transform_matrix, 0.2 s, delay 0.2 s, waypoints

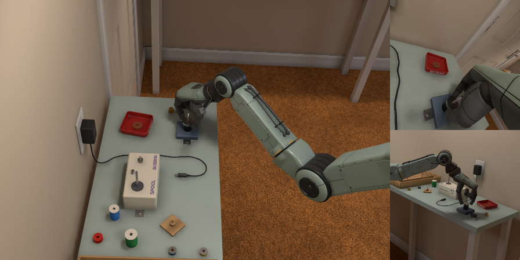R 746 -214 57, 4 -2 -100, 95 -31 5, 19, tips 19 30 149, 20 81 150, 8 54 75, -13 52 67. Camera 303 714 1051, 29 -64 -71, -89 -45 5
matrix: 0.306 0.951 0.042 0.746 0.952 -0.305 -0.018 -0.214 -0.004 0.045 -0.999 0.057; gripper: 0.019; thumb: 0.019 0.030 0.149; index: 0.020 0.081 0.150; middle: 0.008 0.054 0.075; ring: -0.013 0.052 0.067

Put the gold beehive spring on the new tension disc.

matrix: 0.306 0.951 0.042 0.746 0.952 -0.305 -0.018 -0.214 -0.004 0.046 -0.999 0.062; gripper: 0.022; thumb: 0.019 0.027 0.149; index: 0.019 0.085 0.150; middle: 0.008 0.052 0.084; ring: -0.013 0.049 0.075
